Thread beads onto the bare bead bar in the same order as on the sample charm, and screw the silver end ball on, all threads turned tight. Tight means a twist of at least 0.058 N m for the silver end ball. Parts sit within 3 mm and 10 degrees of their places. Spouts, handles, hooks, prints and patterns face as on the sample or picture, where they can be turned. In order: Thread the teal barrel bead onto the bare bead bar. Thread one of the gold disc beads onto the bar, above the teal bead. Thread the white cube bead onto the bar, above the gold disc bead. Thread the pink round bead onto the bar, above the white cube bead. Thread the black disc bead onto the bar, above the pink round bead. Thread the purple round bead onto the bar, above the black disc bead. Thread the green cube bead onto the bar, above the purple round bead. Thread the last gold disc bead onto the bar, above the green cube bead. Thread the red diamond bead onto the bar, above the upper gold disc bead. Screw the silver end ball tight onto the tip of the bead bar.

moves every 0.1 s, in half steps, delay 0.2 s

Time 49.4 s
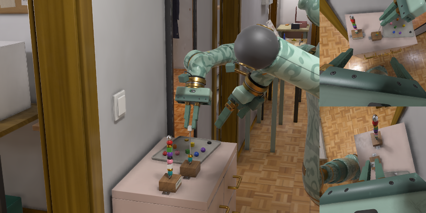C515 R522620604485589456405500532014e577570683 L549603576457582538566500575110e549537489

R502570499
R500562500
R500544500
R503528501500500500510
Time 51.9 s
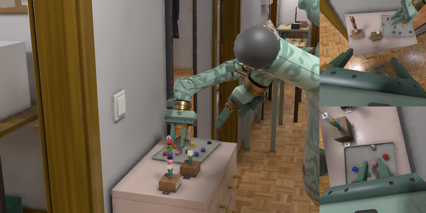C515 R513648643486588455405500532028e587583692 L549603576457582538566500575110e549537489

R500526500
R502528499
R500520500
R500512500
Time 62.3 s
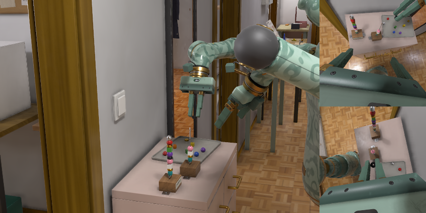C515 R526612614486589456405500531016e584566690 L549603576457582538566500575110e549537489

R496514483
R499508496
hold
hold
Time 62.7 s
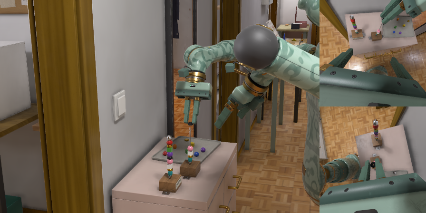C515 R522614604485589456405500532016e577567683 L548603576457582538566500575110e549537489

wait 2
R500500500
R499504498
R501508497
R502510499
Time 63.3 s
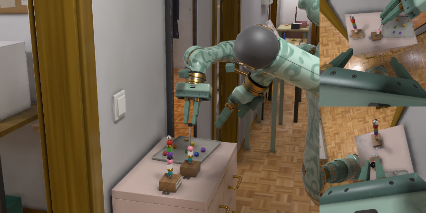C515 R522615604485589456405500532016e577567683 L549603576457582538566500575110e549537489

R501510502
R501506502
R500502500
hold
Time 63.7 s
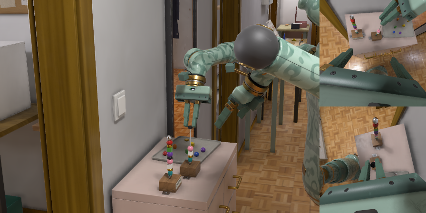C515 R522617604485589456405500532016e577568683 L549603576457582538566500575110e549537489

hold
hold
R502516499
R502536499
R500552500
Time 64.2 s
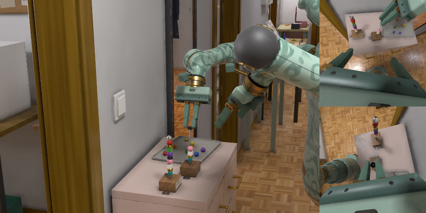C515 R522618604485589456405500532016e577569683 L549603576457582538566500575110e549537489

R500558500
R503548501
R503528501500500500510
R500512500
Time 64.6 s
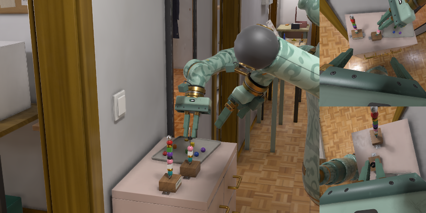C515 R522626604486589456405500531016e577574683 L549603576457582538566500575110e549537489

R500504500
hold
R502498503
R508496519
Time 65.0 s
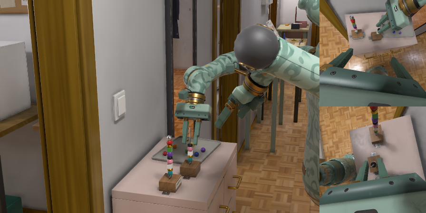C515 R522632604486589456405500531026e577576683 L549603576457582538566500575110e549537489

R514494536
R520496556500490500503
R524500568500478500500
R526508572500470500500
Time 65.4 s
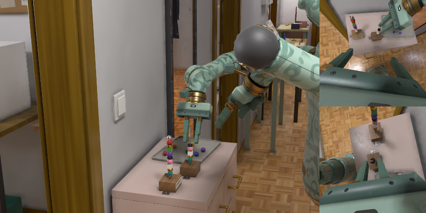C515 R523631608485589456405500532026e580576686 L548603576457582538566500575110e549537489

R527514569500466500500
R526518564500464500500
R524520565502464499500
R524522565502464499500
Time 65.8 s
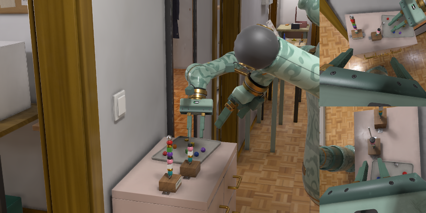C515 R529633623494588453401500512029e588576693 L549603576457582538566500575110e549537489

R523520564500464500500
R523524564500464500500
R524528561502464499500
R520534552502472499500
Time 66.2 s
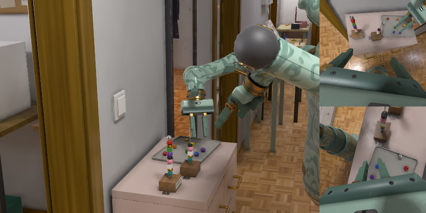C515 R534637637507588453401500485029e593576696 L549603576457582538566500575110e549537489

R514538539502480499500
R510536522
R504526507501496502500
R501514502
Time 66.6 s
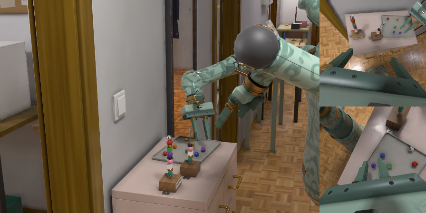C515 R538645648517588456406501465029e594578697 L549603576457582538566500575110e549537489

hold
hold
hold
R500512500
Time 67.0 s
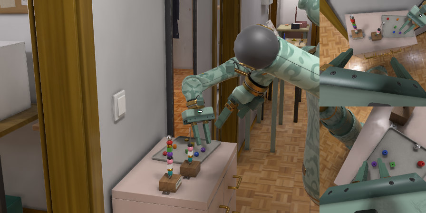C515 R538648649518588457407500463029e594579697 L549603576457582538566500575110e549537489

R500526500
R500528500
R502520499
R502512499
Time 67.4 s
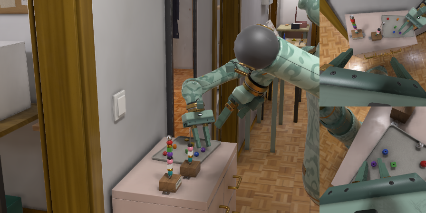C515 R538652649517588457407500463029e593581697 L549603576457582538566500575110e549537489

hold
hold
R500498500500500500486
hold
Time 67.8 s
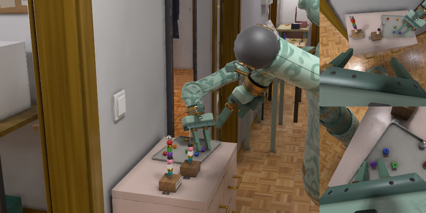C515 R538654649517588457407500463029e593582696 L549603576457582538566500575110e549537489

hold
R502498499500500500495
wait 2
R501496502
R501480502
R501460497500504500500
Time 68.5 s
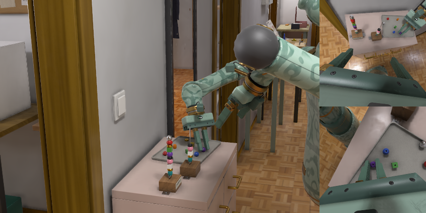C515 R538654649518588457407500463017e593582696 L549603576457582538566500575110e549537489

R497432488500514500500e512466511
R492412477500526500500
R487408458500532500500
R480416441499534498500
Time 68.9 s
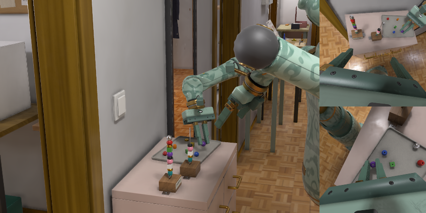C515 R538646648515588456405500468017e595578698 L548603576457582538566500575110e549537489

R475424430497534499500
R475430426498534501500
R475432423498534501500
R474434421498534501500
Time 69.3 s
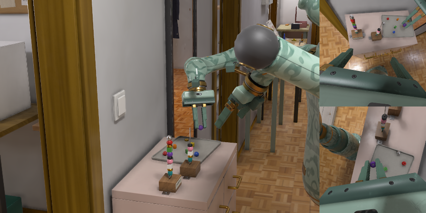C515 R534628637504589454400501492017e594572698 L549603576457582538566500575110e549537489

R473444417499534498500
R470456415499532498500
R473480420498526501500e456484459
R477502429498520501500
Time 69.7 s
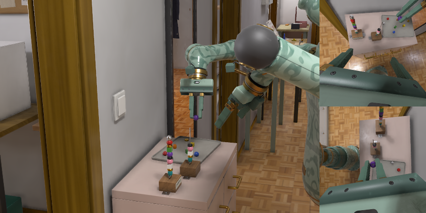C515 R528614620492589454401501517017e587567692 L549603576457582538566500575110e549537489

R486514454
R492516477
R497510492
hold
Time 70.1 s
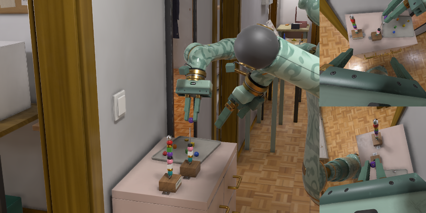C515 R523613605486589456405501531017e578566684 L549603576457582538566500575110e549537489

hold
hold
hold
R500502500
R500504500
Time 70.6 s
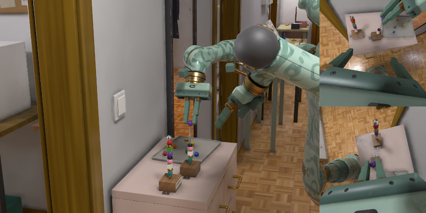C515 R522615604486588455405501531017e578566683 L549603576457582538566500575110e549537489

R500508500
R500510500
R502510499
R502506499
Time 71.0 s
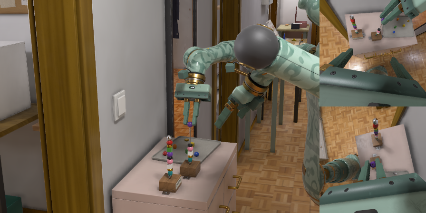C515 R522616604486588455405501531017e577567683 L549603576457582538566500575110e549537489

hold
hold
R503516501
R503532501
